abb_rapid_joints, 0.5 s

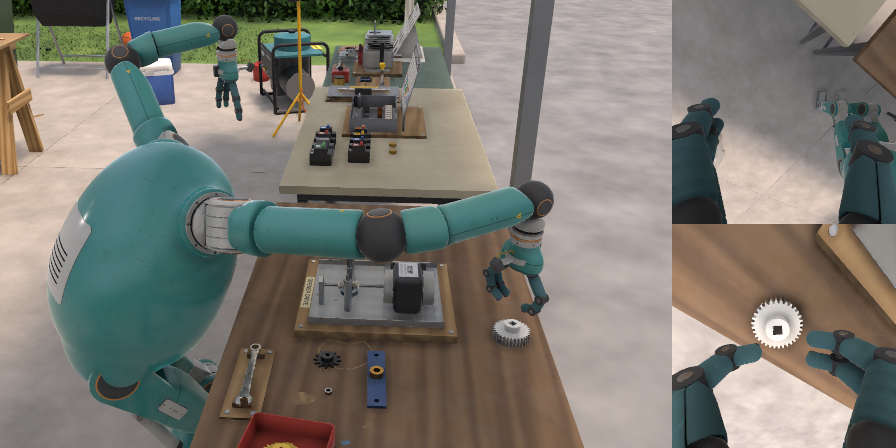R joints 108 86 -73 56 101 -96 -104, 566 -535 76, -2 6 -100, -18 98 6, 41, tips 0 -30 130, 12 28 131, -12 29 131. L joints 72 134 -33 99 -53 99 -85, 349 498 237, 0 0 -100, 0 -100 0, 126, tips 0 75 145, 12 -74 147, -12 -74 147. Torso joints 352. Base. Camera -293 -1423 829, 41 80 -44, 89 -46 0
T_ROB_R: MoveAbsJ [107.6,86.2,-73.2,56.1,101.4,-96.0,-104.1], vmax, fine, tool0;
T_ROB_R: g_MoveTo 41.4;
T_ROB_R: Set_thumb [0.0,-29.9,129.6];
T_ROB_R: Set_index [11.5,28.5,130.7];
T_ROB_R: Set_middle [-11.5,28.7,130.8];
T_ROB_L: MoveAbsJ [72.3,134.4,-33.0,99.4,-53.1,99.3,-84.9], vmax, fine, tool0;
T_ROB_L: g_MoveTo 126.1;
T_ROB_L: Set_thumb [0.0,75.1,145.4];
T_ROB_L: Set_index [11.5,-74.1,146.5];
T_ROB_L: Set_middle [-11.5,-74.1,146.5];
Set_torso [351.5];
Set_base [0.0,0.0,0.0];

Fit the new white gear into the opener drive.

T_ROB_R: MoveAbsJ [105.8,86.5,-73.0,57.3,101.8,-94.1,-103.7], vmax, fine, tool0;
T_ROB_R: g_MoveTo 41.6;
T_ROB_R: Set_thumb [0.0,-29.8,129.7];
T_ROB_R: Set_index [11.5,29.1,130.5];
T_ROB_R: Set_middle [-11.5,28.8,130.7];
Set_base [0.0,-0.1,0.0];
